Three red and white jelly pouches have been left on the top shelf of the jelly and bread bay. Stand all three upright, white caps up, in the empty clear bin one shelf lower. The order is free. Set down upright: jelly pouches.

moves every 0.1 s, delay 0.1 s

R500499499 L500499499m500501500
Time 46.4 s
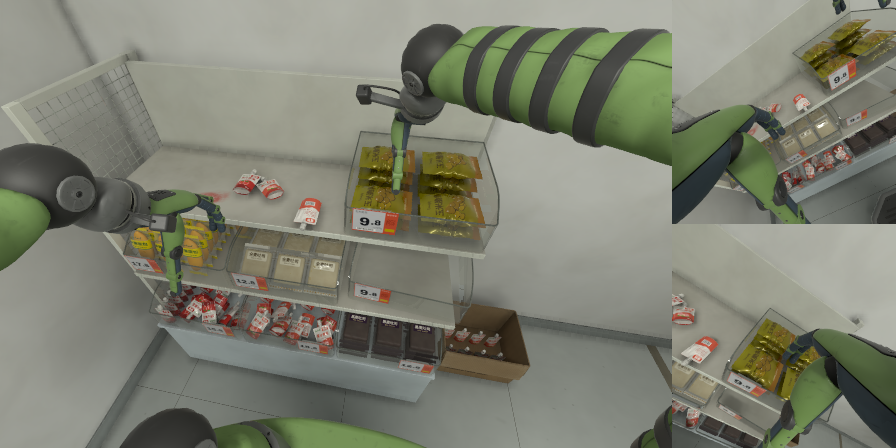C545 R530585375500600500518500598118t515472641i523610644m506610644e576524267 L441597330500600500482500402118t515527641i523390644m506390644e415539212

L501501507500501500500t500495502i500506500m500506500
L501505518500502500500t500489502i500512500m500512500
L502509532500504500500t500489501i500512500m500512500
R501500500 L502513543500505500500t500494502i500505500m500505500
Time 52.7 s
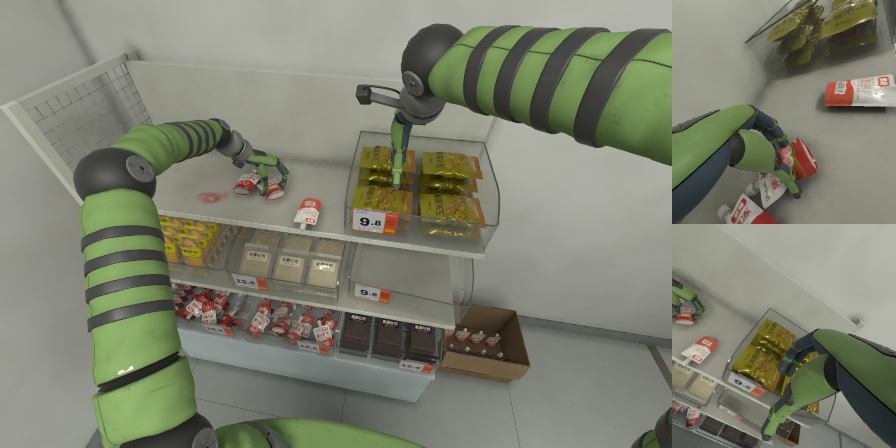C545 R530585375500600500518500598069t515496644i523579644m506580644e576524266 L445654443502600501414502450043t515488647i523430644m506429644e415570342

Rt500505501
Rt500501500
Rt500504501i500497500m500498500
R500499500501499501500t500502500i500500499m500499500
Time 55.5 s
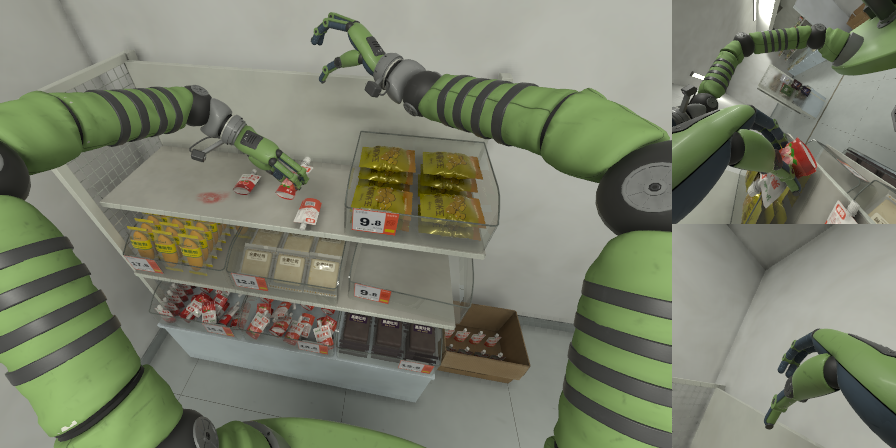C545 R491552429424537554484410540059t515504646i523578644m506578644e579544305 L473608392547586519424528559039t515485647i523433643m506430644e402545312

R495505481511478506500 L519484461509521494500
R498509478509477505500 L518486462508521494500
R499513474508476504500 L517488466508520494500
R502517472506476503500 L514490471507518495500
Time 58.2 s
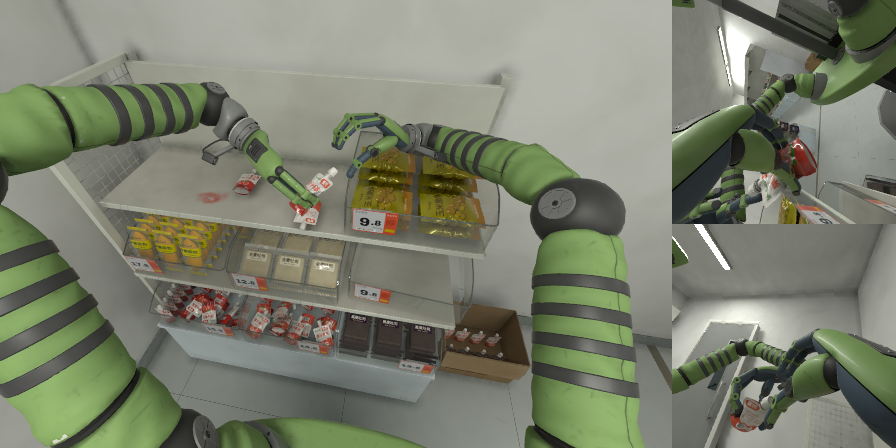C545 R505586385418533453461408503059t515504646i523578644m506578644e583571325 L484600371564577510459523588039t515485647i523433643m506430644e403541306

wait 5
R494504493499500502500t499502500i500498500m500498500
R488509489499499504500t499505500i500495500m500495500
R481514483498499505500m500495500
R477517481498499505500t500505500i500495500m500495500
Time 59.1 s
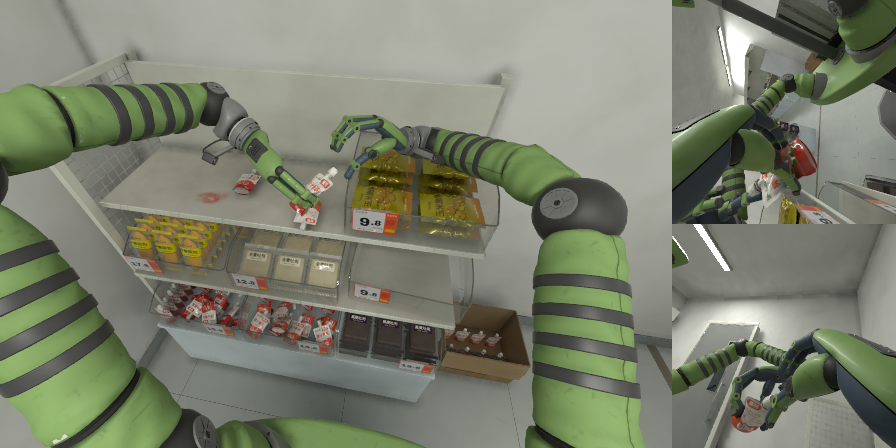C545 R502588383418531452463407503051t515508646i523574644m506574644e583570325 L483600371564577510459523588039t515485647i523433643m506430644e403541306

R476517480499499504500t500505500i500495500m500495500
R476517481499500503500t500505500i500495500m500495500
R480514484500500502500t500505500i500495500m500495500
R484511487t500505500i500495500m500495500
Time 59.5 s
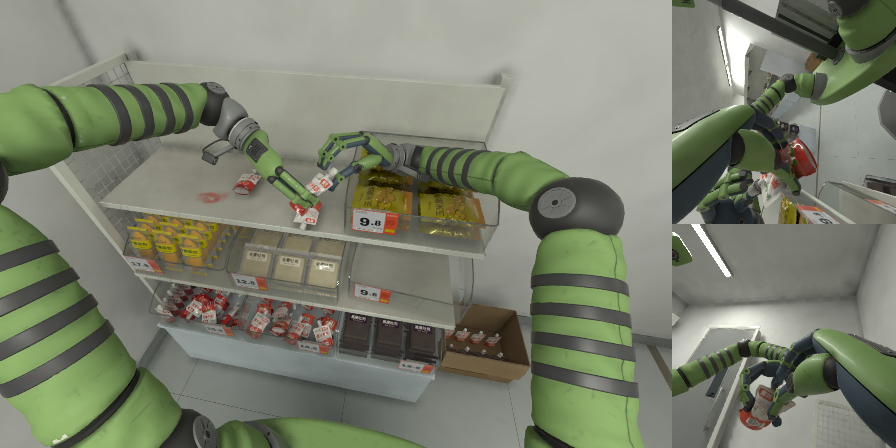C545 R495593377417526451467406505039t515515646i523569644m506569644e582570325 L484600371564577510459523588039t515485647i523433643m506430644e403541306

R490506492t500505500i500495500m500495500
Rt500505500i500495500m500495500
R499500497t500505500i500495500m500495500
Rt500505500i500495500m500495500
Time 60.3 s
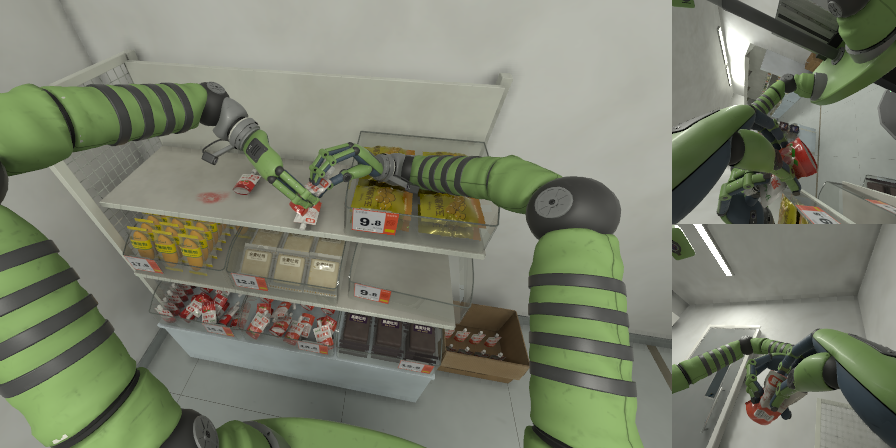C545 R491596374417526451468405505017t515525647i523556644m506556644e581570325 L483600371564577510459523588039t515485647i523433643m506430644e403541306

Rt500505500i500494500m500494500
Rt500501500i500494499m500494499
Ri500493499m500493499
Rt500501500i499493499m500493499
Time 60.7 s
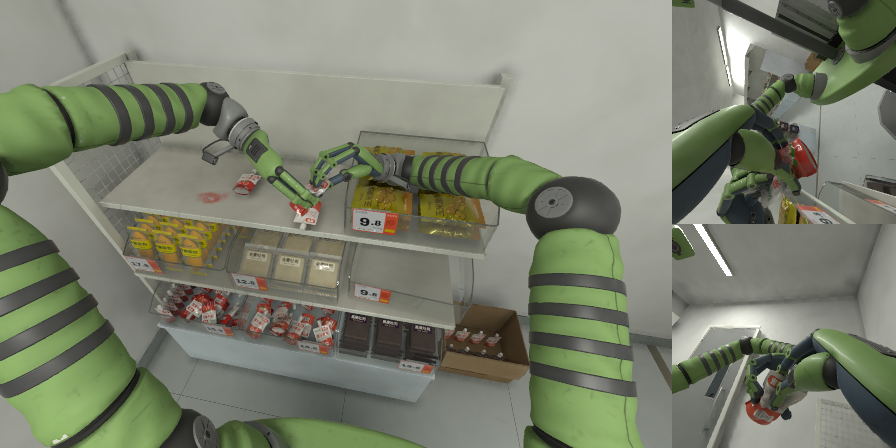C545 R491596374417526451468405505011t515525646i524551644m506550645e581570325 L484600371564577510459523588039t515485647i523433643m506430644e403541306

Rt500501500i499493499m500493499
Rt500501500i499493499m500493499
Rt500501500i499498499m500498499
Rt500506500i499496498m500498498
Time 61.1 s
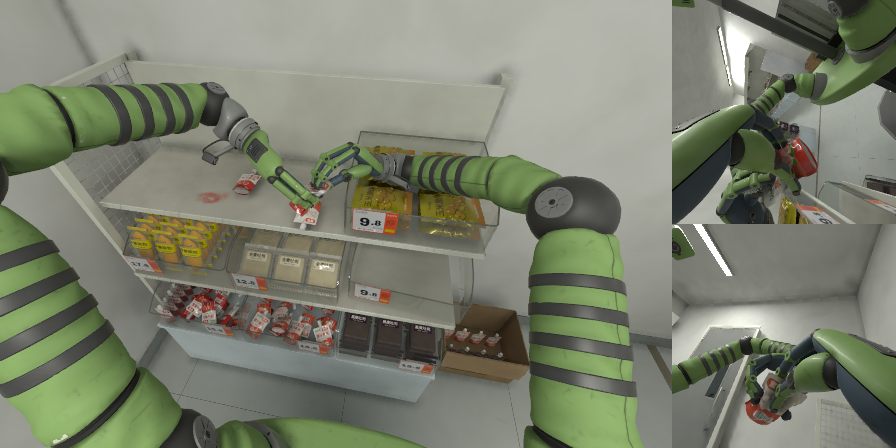C545 R491596374416526451468405505009t515522647i524546645m506546645e581570325 L484600371563577510459523588039t515485647i523433643m506430644e403541306

Rm500498498
Ri499496498 Lt500501500i500498500m500498500
Lt500514499i501485501m500487501
Lt500524496i501476500m500480500
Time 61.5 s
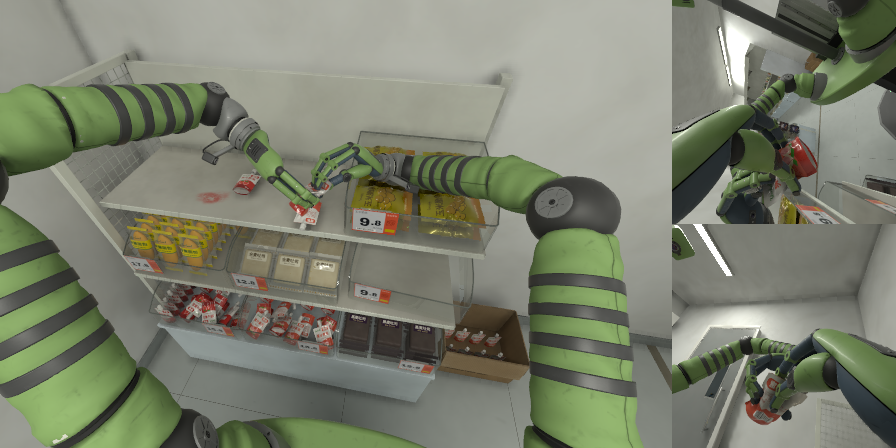C545 R491596374417526451468405505008t515523647i524546644m507546644e581570325 L484600371563577510459523588041t515486647i523432644m506429644e403541306

Lt500523496i500479500m500480499
Lt500514497
Lt500505499m500495500
hold
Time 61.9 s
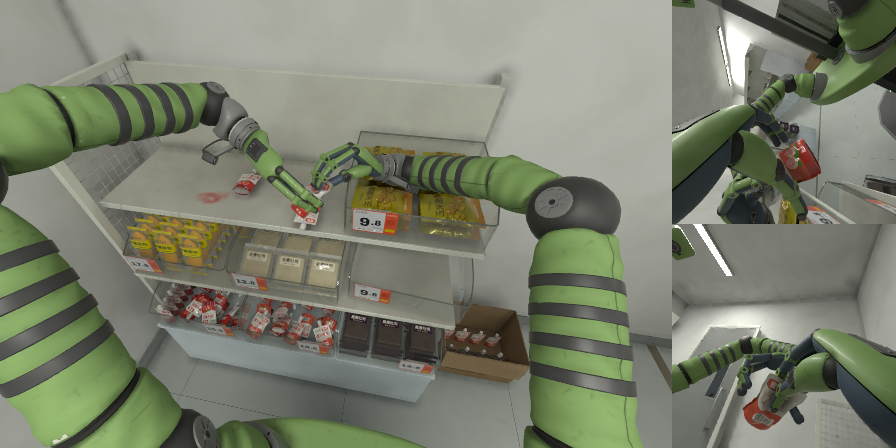C545 R491596374417526451468405505007t514523646i523545644m507546644e581570325 L484600371564577510459523588090t515512643i523407644m507406644e403541306

L500499499
L494494498
L487487498500499501500
R502500498501500498500 L483484499499494504500
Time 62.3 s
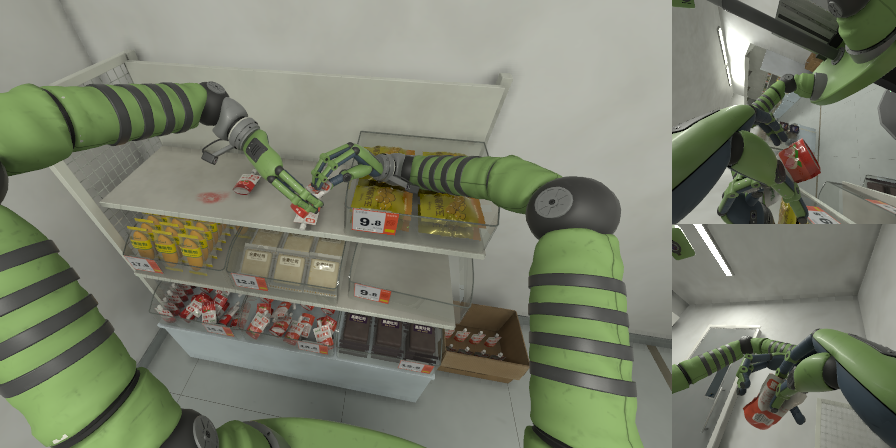C545 R491596374417526451468405505007t514523646i523545644m507546644e581570325 L483599371564577510459523588092t515513643i523406644m507405644e403541306

R505502497503501496500 L484485502498489509500
R507504497505502493500 L487491507497485512500
R510506497506503491500 L491497512496483514500
R512508496508504489500 L494506519495481514500
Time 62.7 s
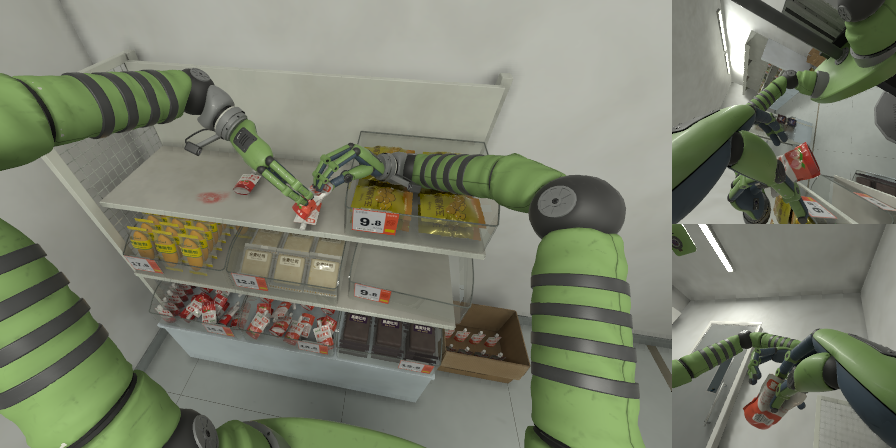C545 R492597374417530453465406502007t514523646i523545644m507546644e581568324 L477595373556581514449521583092t515513643i523406644m507405644e404537301

R514510495509505487500 L497515526494481514500
R518513494510507485500 L501524534493481513500
R521517493511509483500 L503532541493481513500
R526521492511511483500 L506539546492481512500
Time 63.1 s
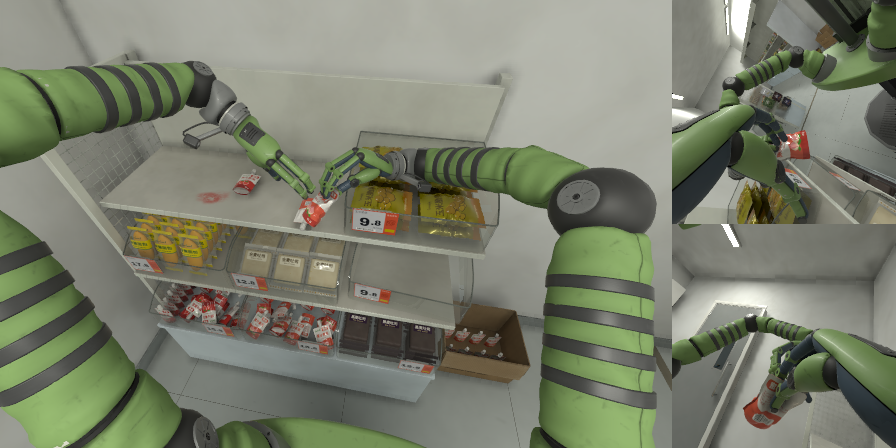C545 R496601374420546461452412496007t514523646i523545644m507546644e583562320 L474600381539590518429516569092t515513643i523406644m507405644e406538304

R529525490511513483500 L507544548492482512500
R533529489510516485500 L508547548492483511500
R536533489510518488500 L509549548492484510500
R538536488509520491500 L510550546492484509500
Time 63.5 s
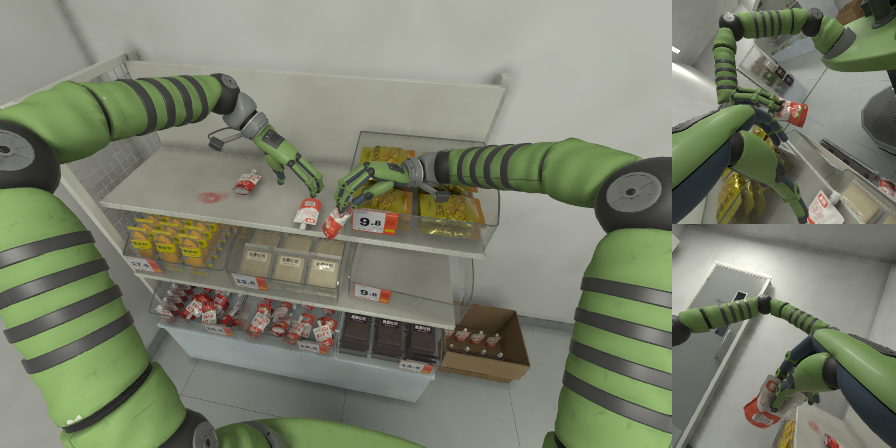C545 R505611372426564479435424494007t514523646i523545644m507546644e588552309 L475614397522596515415512551092t515513643i523406644m507405644e408546319

R540539488509521494500 L510552545492483509500
R541541487508522497500 L509550539491483509500
R541542487508523499500 L507546532491484508500
R541542487508523499500 L505536521492486506500
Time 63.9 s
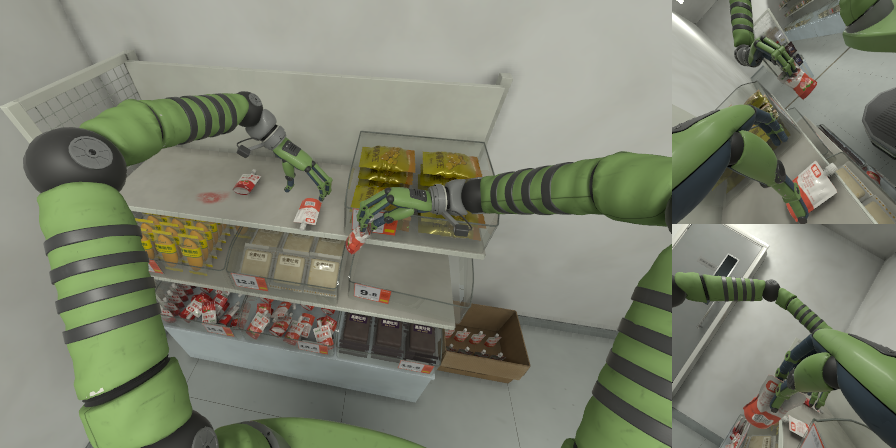C545 R518624370429571504429429504007t514524646i523545644m507546644e596546299 L477632412509599508406506533092t515513643i523406644m507405644e415558334

R540542488509523499500 L503525512494489505500
R540542488509522498500 L502514505
R539542488508522497500
R538541488508522496500
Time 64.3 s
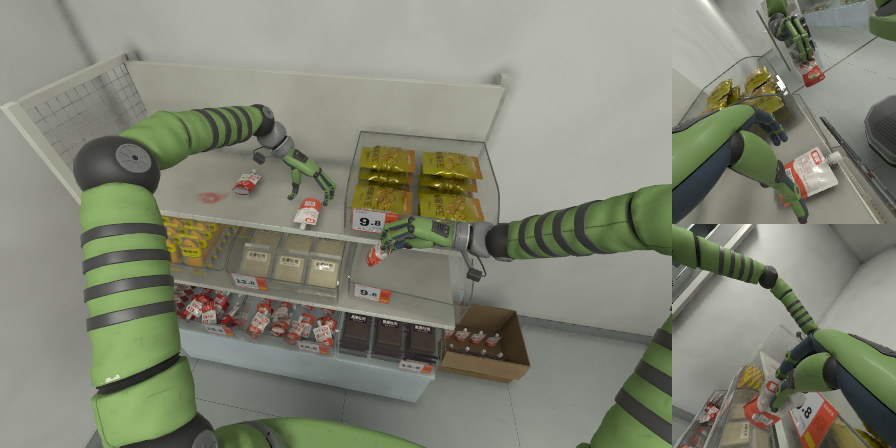C545 R534640368435569532432429517007t514524646i523545644m507546644e606546293 L478643418502600500402502519092t515513643i523406644m507405644e420564341

R537541489507522496500
R537541489507522495500 L500499499500500500500
R537542490507522495500
R535540491507521495500
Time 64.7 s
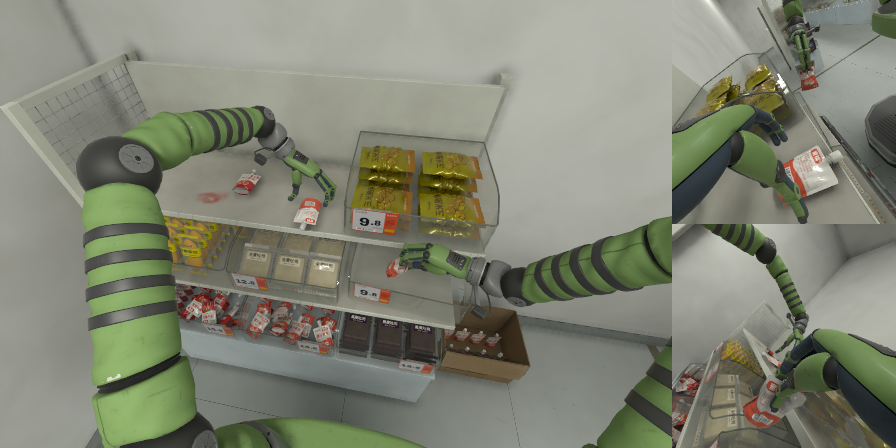C545 R545653366447568550434430527007t514524646i523545644m507546644e611549293 L478643418502600500402502518092t515513643i523406644m507405644e420564341

R533538492506520495500
R527531493505517495500
R521524494504513496500
R513514496502508497500
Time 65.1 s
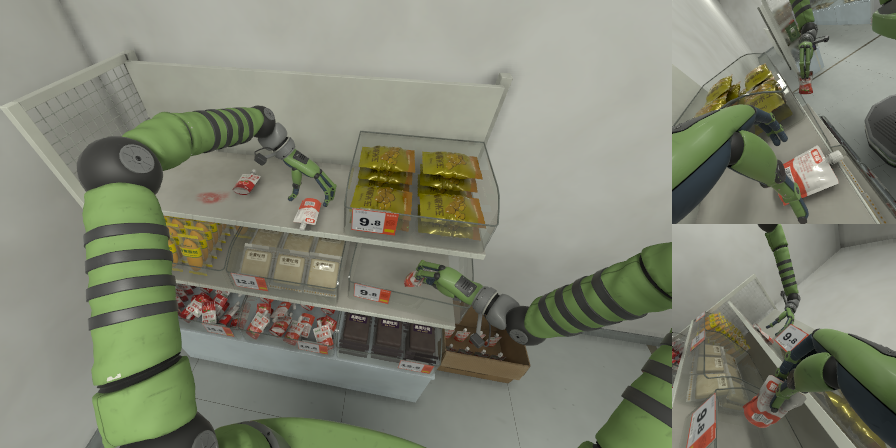C545 R558665365467566567439431538007t514524646i523545644m507546644e616557298 L478641420502600500402502519092t515513643i523406644m507405644e419562343

R506507497501504499500
hold
hold
hold
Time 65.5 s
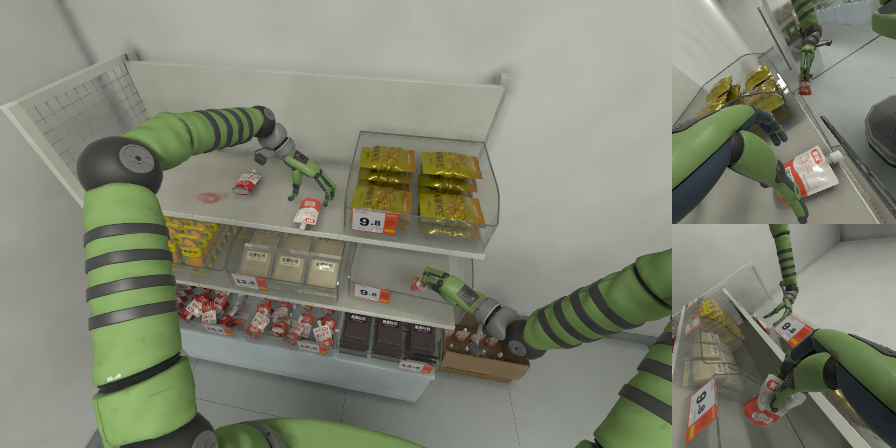C545 R560668365471566570440431541007t514524646i523545644m507546644e617559298 L478641420502600500402502519092t515513643i523406644m507405644e419562343

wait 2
R500498500 L499499498
R499498500 L498499499
hold
L499499499
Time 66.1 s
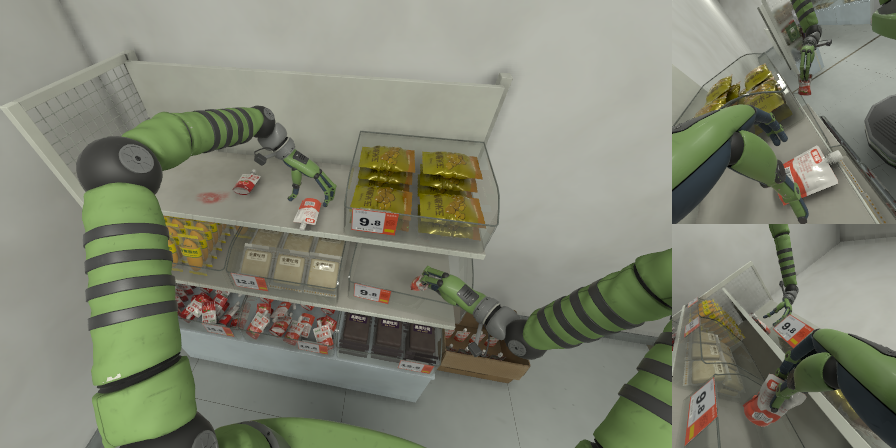C545 R560668365471566570440431540007t514524646i523545644m507546644e617558298 L478641420502600500402502519092t515513643i523406644m507405644e419562343

hold
hold
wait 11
R499507506501502499500 L500507498500499500500t500496500i500503500m500504500
R498515514502504499500 L500515498500498500500t500495501i500504500m500505500
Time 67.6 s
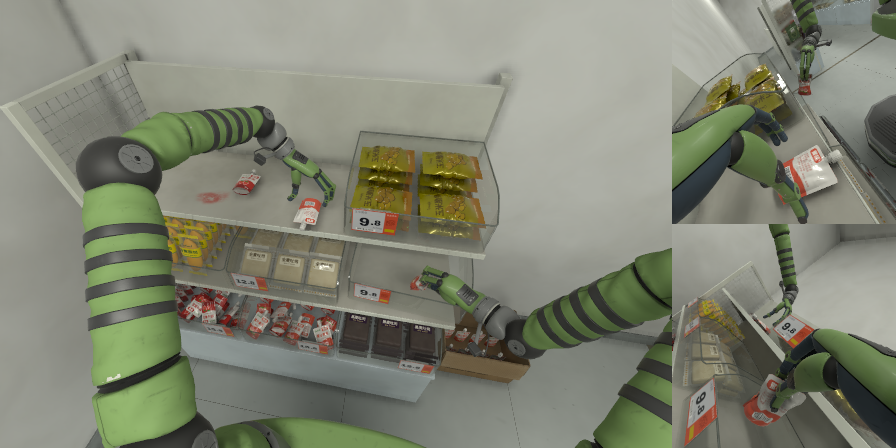C545 R560668365472566570440431541007t514524646i523545644m507546644e617558298 L478641420502600500402502519092t515512643i523406644m507405644e419562343

R496526526502507499500 L500523498i500504500
R494532534501509499500 L500525498500498500500t500497501m500501500
R493536539500511498500 L500523498t500500499m500501500
R493537539499512498500 L500518499t500499500i500501500
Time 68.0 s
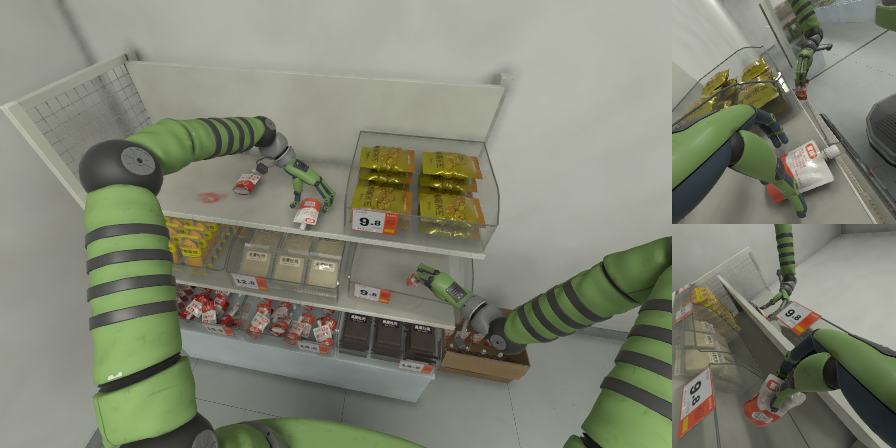C545 R559676374478565572442431544007t514524646i523545644m507546644e616566306 L478648420502600500401502517082t515507644i523410644m507410644e418564344

R495538538496513498500 Lt500497501i500503500m500503500
R496538537493514499500 L500504499t499500500i500500499m499500500
R499537533489514500500 Li500499500
R499535529486514502500 Lt500502499m500499500
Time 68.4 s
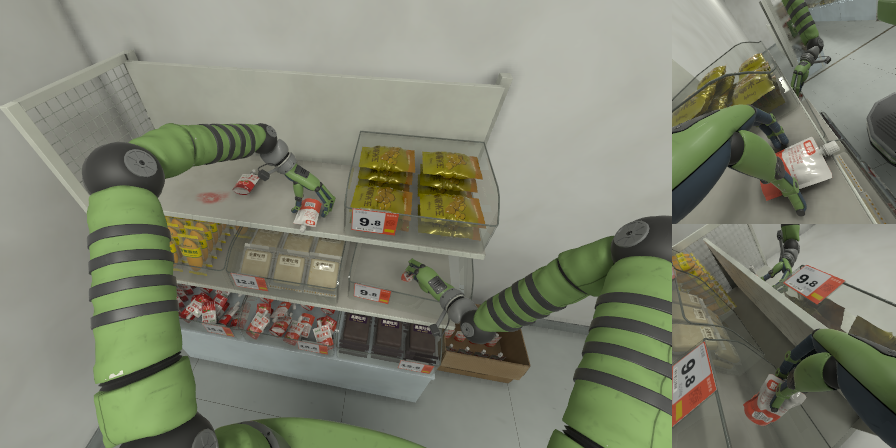C545 R559692386489569571448435555007t514524646i523545644m507546644e613580317 L478654417502600500401502516080t515506644i523411644m506411644e418567342

R497532524483514503500
R492530522482513503500
R483527521481512503500
R474524523480511504500
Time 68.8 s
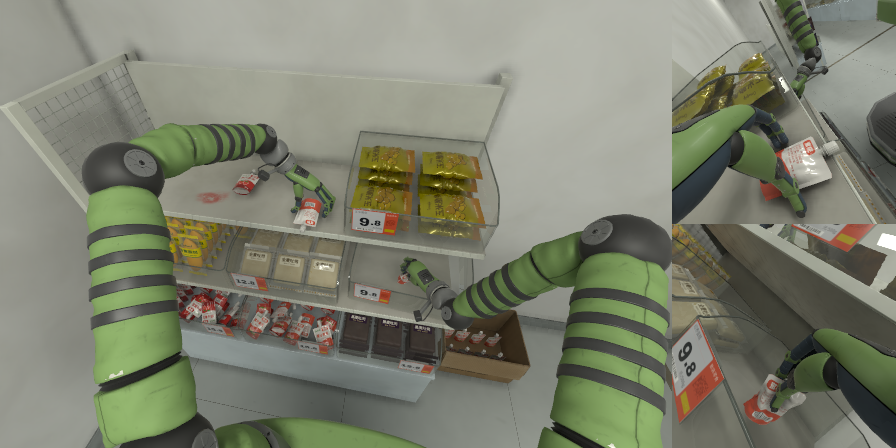C545 R558702395497582558461446575007t514524646i523545644m507546644e606584323 L478652419502600500401502517082t515507643i523410644m506411644e417566345

R462522525480510504500
R455520526481509504500
R452516524483507503500
R456512521486506503500
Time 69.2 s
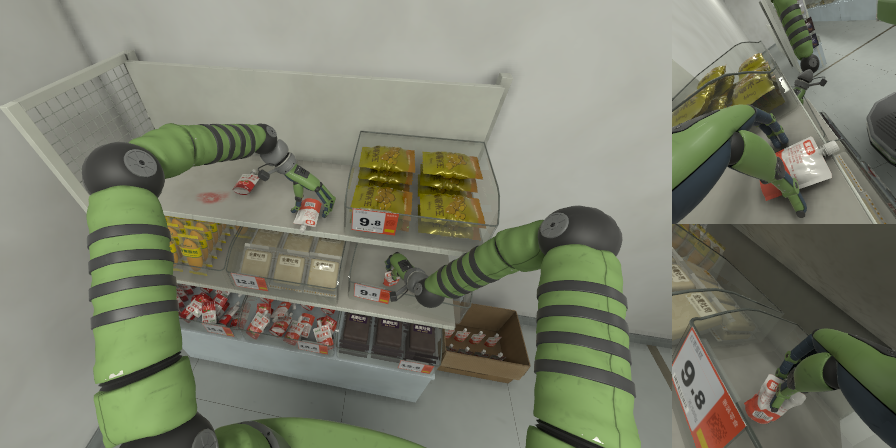C545 R546712402498593538471463588007t514524646i523545644m507546644e595587329 L478654417502600500401502516082t515507643i523410644m506411644e418567342

R465508516489504502500
R475504511493503502500
R486502506496502501500
hold
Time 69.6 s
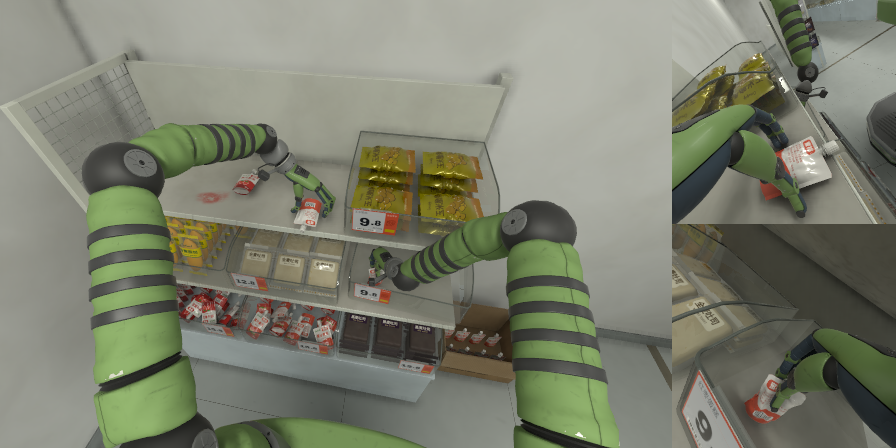C545 R534716407497597526476474594007t514524646i523545644m507546644e581588333 L478654417502600500401502516082t515507643i523410644m506411644e419567342

hold
hold
R500499499
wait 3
R501499499
hold
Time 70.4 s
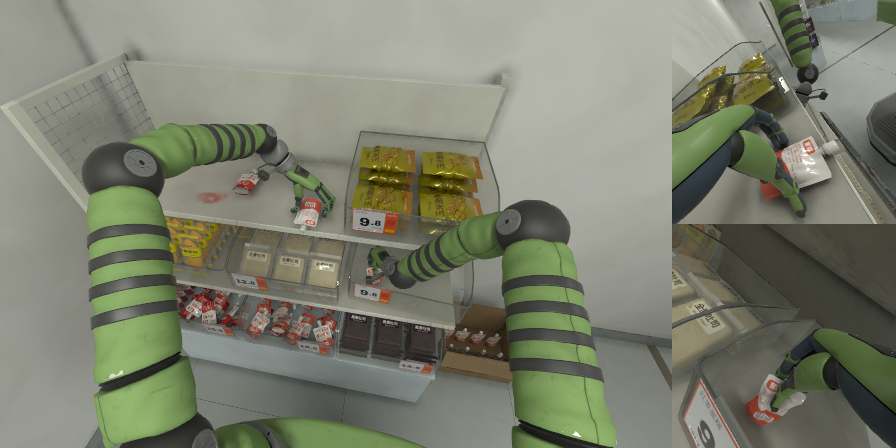C545 R533716407497597525477475594007t514524646i523545644m507546644e579588334 L478654417502600500401502516082t515507643i523410644m506411644e419567342

hold
R501499499
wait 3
L501499499
hold
hold
Lt500498501i500502500m500502500
Rt501499500i500504500m500505500 Lt500492502i500508500m500508500
Rt501489500i501519501m500519501 Lt500488502i500512500m500512500
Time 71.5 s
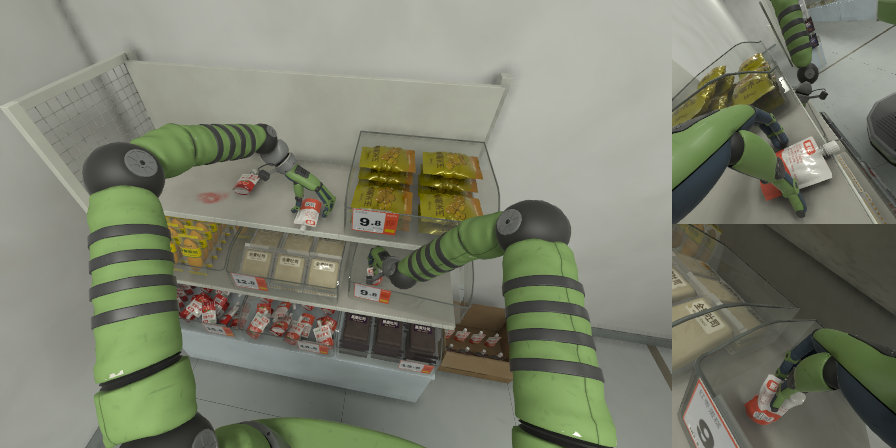C545 R534716407497597525477475594006t514524646i523545644m507546644e579588334 L478654417502600500401502516081t515507644i523411644m506411644e419568342

Rt501481499i500523500m500524500 Lt500489502i500512500m500512500
Rt500483499i500525500m499517499 Lt500489502i500512500m500512500
Ri499515499m499515499 Lt500488501i500513499m500512499
Rm500509500 Lt500489501i500506500m500506500
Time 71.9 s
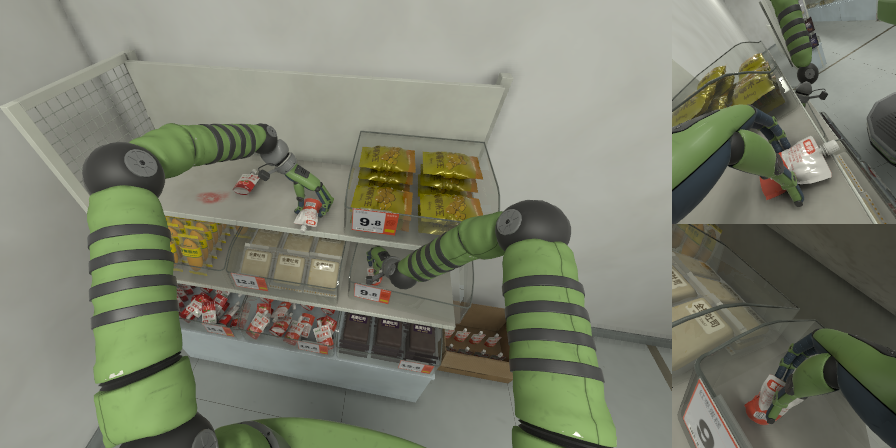C545 R534716407497597525477475594047t515508646i524570644m506569644e579588334 L478654417502600500401502516056t515496646i523424644m506425644e419567342

Lt500495500i500506499m500505499
Ri500501500
Lt500496501i499506499
Lm500504499
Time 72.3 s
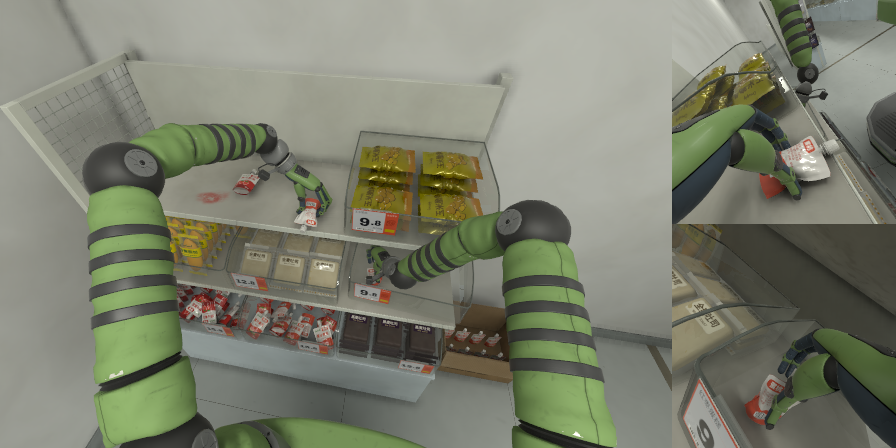C545 R534716407497597525477475594058t515504646i523577643m506577644e579588334 L478654418502600500401502516044t515490646i523431644m506431644e419567342

hold
R501499499 L500498498
R508495498503498500500 L500489498499499499500i500503499
R516491497507497500500 L500478498498497499500
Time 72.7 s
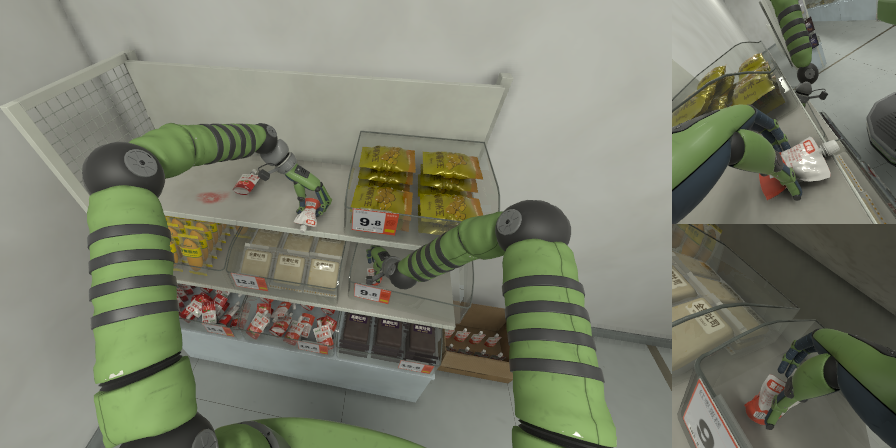C545 R534716407497597525477475594058t515504646i523577644m506577644e579588334 L478654417502600500401502516042t515490646i523433644m506433644e419567342

R525485495511494499500 L499468499496492497500
R529481493514492499500 L498462499494487495500
R528477489516490500500 L496463499491483494500
R523475485517489500500 L495466500490481493500
